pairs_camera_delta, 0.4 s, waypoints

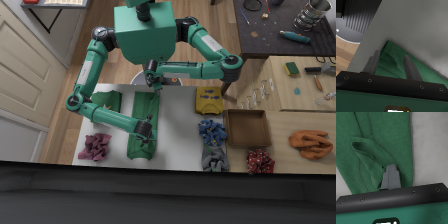R -115 160 953, 0 37 93, 100 3 -2, 0. L -69 -141 1015, 5 37 93, 38 85 -36, 52. Base. Camera 970, -1 -37 -93

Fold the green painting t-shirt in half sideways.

R: position x=-102 y=-2 z=-2 rotation rx=+0.0 ry=+0.1 rz=-0.1 | L: position x=+2 y=+4 z=+8 rotation rx=+0.7 ry=+4.2 rz=+24.2 | base forward=+0 left=+0 turn_left=+0.0
